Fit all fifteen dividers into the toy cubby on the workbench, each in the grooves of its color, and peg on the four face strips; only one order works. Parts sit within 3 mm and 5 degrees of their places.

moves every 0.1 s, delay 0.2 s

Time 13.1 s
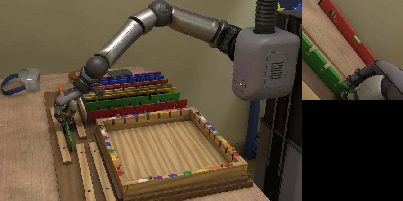C523 R430646542493600498404492472003t513531605i520546606m505547606r492534555e505572597

Rt503520491r500500498
Rr500500498
Rr500500498
Rr500500498
hold
Rr500500498
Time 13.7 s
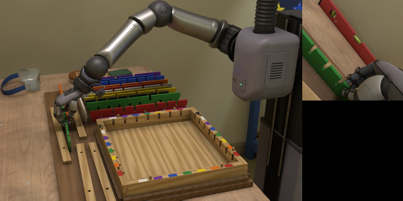C523 R430646542493600498404492472001t513533604i520547605m504547605r492534550e505572597

Rr500498500
hold
hold
Rr500498501
hold
Rr500498502
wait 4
R501487500
R501474500
R501461499
R503456499500499500500e506486511
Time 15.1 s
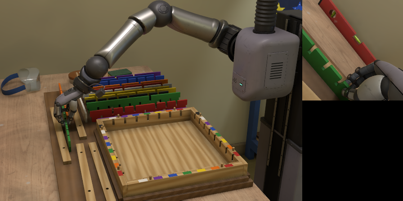C523 R430644542493600498404492472001t513533604i520547605m504547605r492530553e506570597

R510456495500495500500
R521461492500489500500
R538473485500480500500
R552485479500472500500
R563494475500466500500e505493527
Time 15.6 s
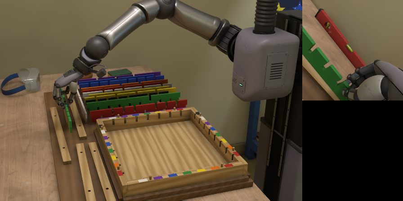C523 R434628541493600497407492465001t513533604i520547605m504547605r492530553e509563603

R567498473500464499500
R568499472500463499500
R568499472500463499500
R568500472500462500500
R569500472500462500500
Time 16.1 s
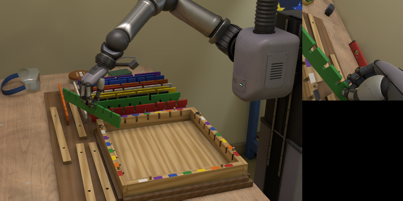C523 R460625530495600495434493425001t513533604i520547605m504547605r492530553e511561613

R568500472500462500500e490519502
R568500472501463499500e489520496
R568500472501463499500
R567500472500463499500
R563501474500466499500
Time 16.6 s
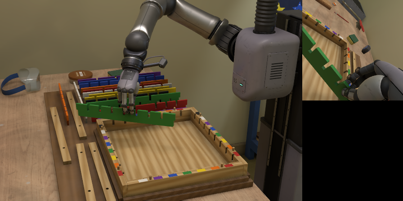C523 R488625518498600494483494402001t513534604i520547605m504547605r492530553e508568613

R555503477500470500500
R540509483500478500500
R526514489500486500500
R513512495500493499500
R506507498
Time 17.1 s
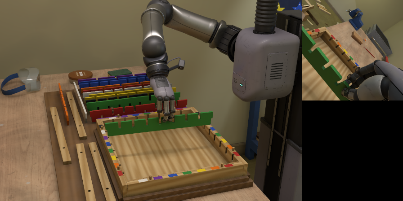C523 R511627508501600494527494404001t513534604i520547605m504547605r492530553e505573605

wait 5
R500500500
hold
hold
R500504499499500502500
R500507498499499503500
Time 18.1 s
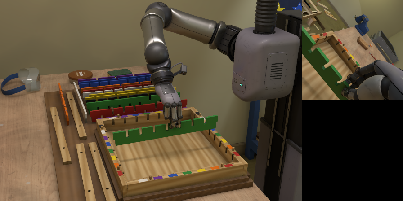C523 R513630507502600494531494405001t513534604i520547605m504547605r492530553e504575604

R501510498499499503500e499503498
R501511498e498505498
R501513499500500501500e498506498
R501513500e498506498
R501510500
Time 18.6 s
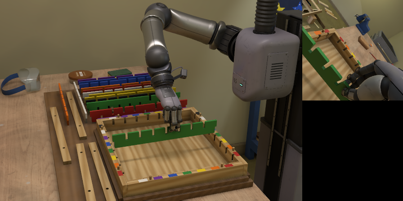C523 R513634507499600493531494405001t513534604i520547605m504547605r492530553e504576603

hold
hold
hold
hold
R502502500
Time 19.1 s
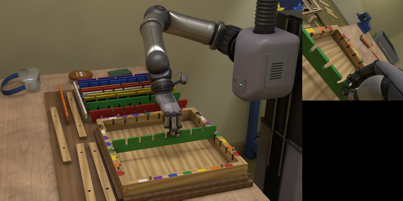C523 R512637507499600493531494405001t513534604i520547605m504547605r492530553e503577603

R502505501
R502507502
R501508501
R501506500
R502505499
R502503498
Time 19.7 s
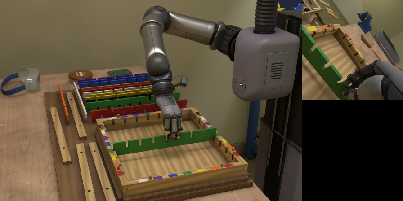C523 R513640507499600493531494405001t513534604i520547605m504547605r492530553e503578603

R503503498
R502503497
hold
R500501498500500501500
R500500499
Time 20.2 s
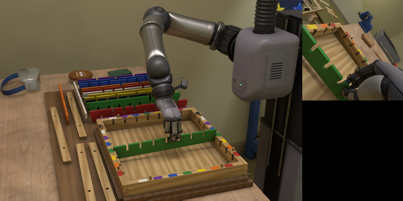C523 R513641507499600493531494405001t513534604i520547605m504547606r492530553e503578602

R499500500
R500499502
hold
hold
hold
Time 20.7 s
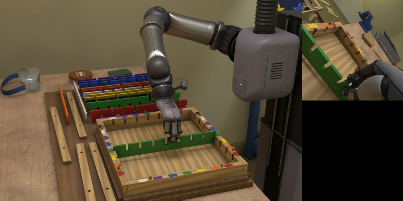C523 R513641507498600493531494405001t513534604i520547605m504547606r492530553e503578602

hold
R501502500
R502504500
R502506500
R501506500
R501506500
R501506500
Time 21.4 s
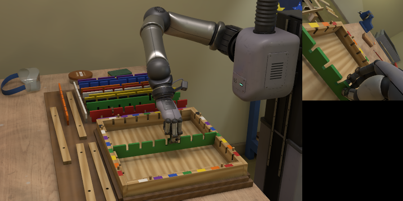C523 R513642507498600493531494405001t513534604i520547605m504547606r492530553e503578602

R501505500
R501504500
hold
hold
hold
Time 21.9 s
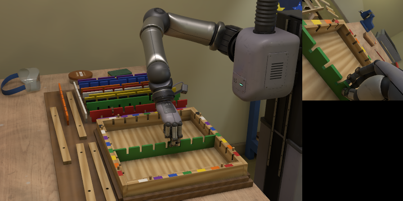C523 R513645507498600493531494405001t513534604i520547605m504547606r492530553e503579601

Rt501510496i499495498m500495497
Rt501500500i500499500m500499500
Rt500499500i500502500m500502500
Rt500498500i500503500m500503500
Rt500497500i500504500m500504500
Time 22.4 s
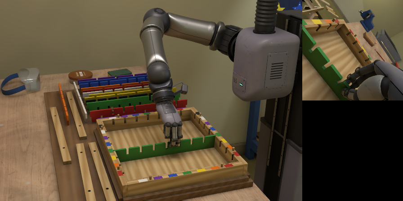C523 R513645507498600493531494405004t513532605i521548605m505548606r492530553e503579601

Rt500497500i500503500
Rt500497500i500501500m500502500r500501501
Rr500502502
Rt500498500r500503502
Ri499500500m501500500
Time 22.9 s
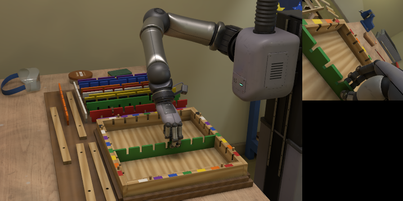C523 R513645507498600493531494405011t513528605i521552605m505552606r492531553e503579601

R500493499r500502501
R500480500
R495471508500505499500
R487470522500513499500e507480529
R477476538500522499500e512475543
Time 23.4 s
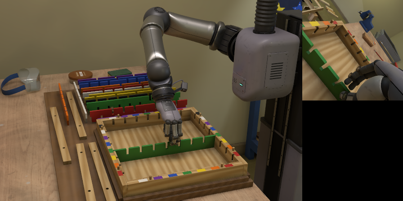C523 R512640507498600493530494405012t513527605i520552605m506552606r492534555e503577603

R469486552500530500500e519470552
R465494560500535500500e525468553
R466498563500538500500e530469550
R468499562500539499500
R471499559500539499500
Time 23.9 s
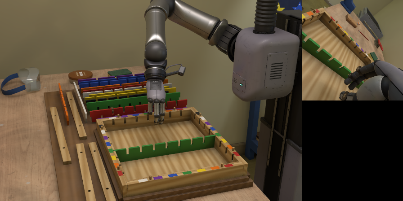C523 R500634529496600494489494401012t513527605i520552605m506552606r492534555e512565623

R473499557500539499500e526493540
R476499556500539500500e522504541
R478500554500539500500
R479499553500539500500
R481500552500539500500
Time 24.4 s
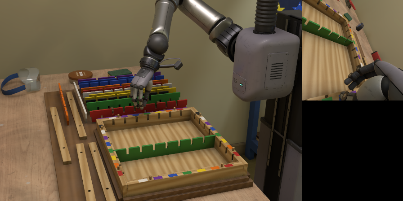C523 R489634554494600496437493423012t513527605i520552605m506552606r492534555e523562641

R481499552500540500500
R482500552500540500500
R482500552501540500500
R483500551501539500500
R484499551501539500500
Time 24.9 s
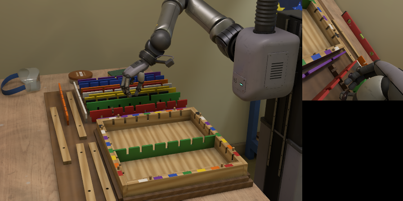C523 R481634576493600498405493470012t513527605i520552605m506552606r492534555e530568652

R485499550501539500500e507510510
R486499549501540500500
R488500548501540500500
R490500547501540500500
R492500546501539500500
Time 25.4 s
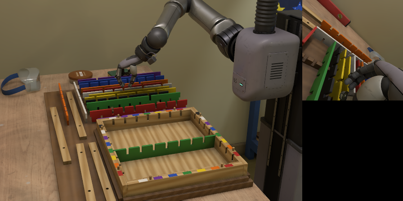C523 R475634598493600502404493526012t513527605i520552605m506552606r492534555e533572656

R493499545501539500500
R494499545501539500500
R495499544501539501500e497502499
R495500543501538501500e496503499
R496501541501537500500e496503499
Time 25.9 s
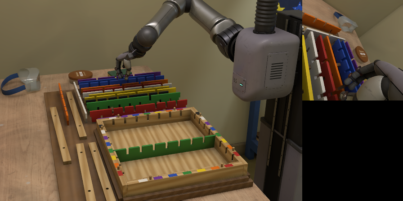C523 R472634618495600505434493575012t513527605i520552605m506552606r492534555e533572656

R496504535501531500500
R498509525501523500500
R499510514501514500500
R500507506
hold
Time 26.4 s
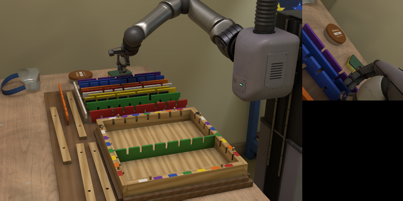C523 R470637632498600508470492595012t513527605i520552605m506552606r492534555e531573655

hold
hold
R500504498503500502500
R500508496506500503500
R500513495508500503500
R500514495507500503500
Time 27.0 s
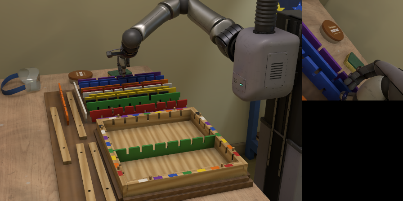C523 R470638632497600509472490596012t513527605i520552605m506552606r492534555e530572654

R501514497
R501512499502500501500
hold
R501503499
hold
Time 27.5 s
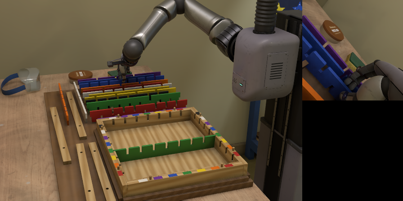C523 R470644631494598517473482595012t513527605i520552605m506552606r492534555e526572650

hold
Rm500500499
hold
Rt500505500i500495500m500495500
Rm500496500
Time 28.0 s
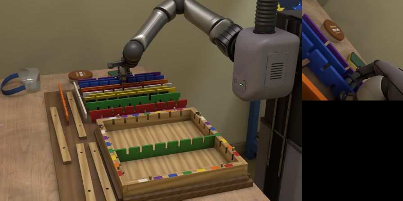C523 R470644631494598517473482594012t513527605i520552605m506551605r492534555e526572650

Rt500505500i500495500m500496500
Rt500505500i500495500m500495500
Rt500500499i500499500
Rt500504498i500497499m500499499
Rt501512495i499494497m499496497r500500499
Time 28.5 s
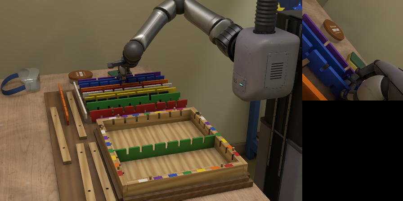C523 R470644631494598517473482594003t513531605i520547606m506547606r492534555e526572650

Rt502520492i498491496m499493495r500500497
Rt502521492i498490496m499492496
hold
Rt502519492i497490496m499492496r500500498
Rr500500498
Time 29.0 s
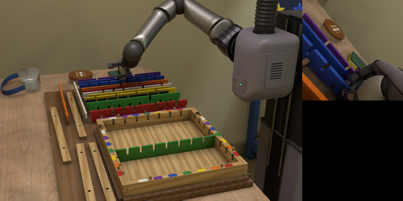C523 R470645631495598517473482595001t513533604i521546605m505547605r492534553e526572650

Rr500500498
Rt503518492r500500498
Rr500498500
hold
hold
Rr500498502
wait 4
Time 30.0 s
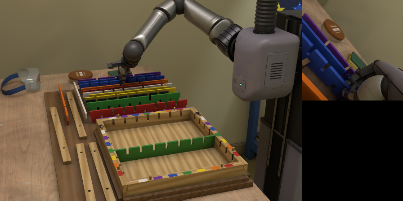C523 R470645631494598517473482595001t512533604i519547606m505547605r492530552e526572650

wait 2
R500487499
R500474499
R501461499e512492507
R502456497500499500500e513491507
R505459483500494500500e509489502
R509466467500488500500e504485494
